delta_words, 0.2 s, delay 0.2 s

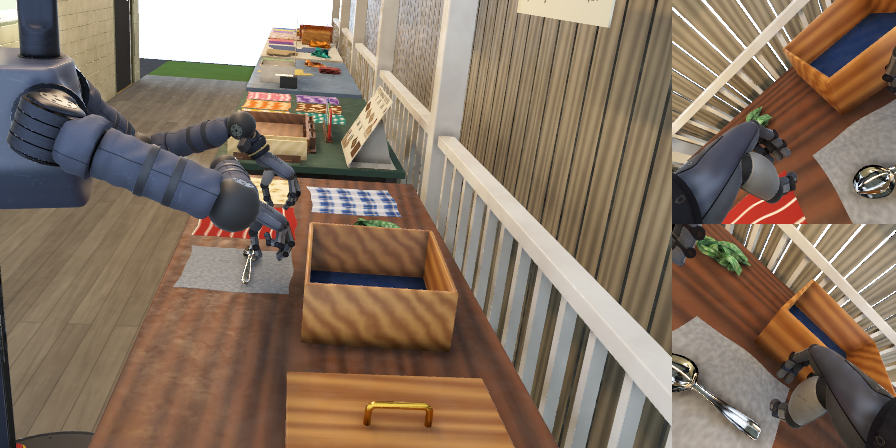R -108 609 1496, 0 100 0, 99 0 11, 31, tips 15 24 124, 24 70 125, 7 70 125, -10 40 67, -22 39 60. L -107 561 1719, 0 100 0, -100 0 -1, 25, tips 16 -28 123, 21 -66 124, 4 -69 125, -12 -70 122, -27 -72 109. Base. Camera 686, 3 33 94, 100 -8 0

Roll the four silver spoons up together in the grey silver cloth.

R right 18 down 18 near 21 ccw 1 open 1t500500500i500500500m500500500r500500500l500501499 L right 15 down 50 near 24 cw 5 open 6t499504501i500497501m500498500r500500500l500500500 B500500500
